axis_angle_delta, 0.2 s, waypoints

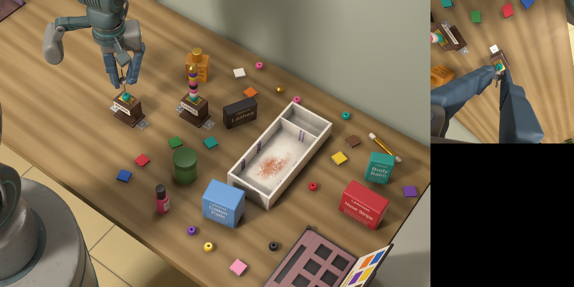R 448 123 126, 1 0 -100, -77 64 -1, 16. Base. Camera -119 -652 1176, 44 39 -81, 66 -75 0

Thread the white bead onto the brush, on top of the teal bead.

position: 0.0 0.0 -3.7; rotation: 0.33 -0.94 0.04 0.1; gripper: 1.2
base: 0.0 0.0 0.0
